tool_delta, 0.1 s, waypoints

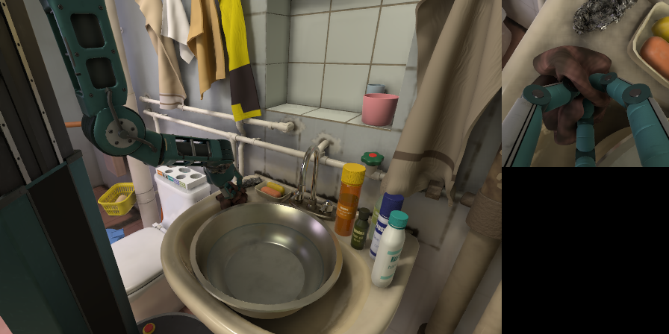R -67 442 757, 32 84 44, 81 0 -59, 3, tips 0 -7 154, 10 6 154, -9 5 147. Base. Camera 577, -1 42 91, 100 1 0

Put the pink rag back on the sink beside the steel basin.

R500500500500500500497t500498495i494497492m498501500 B500500500
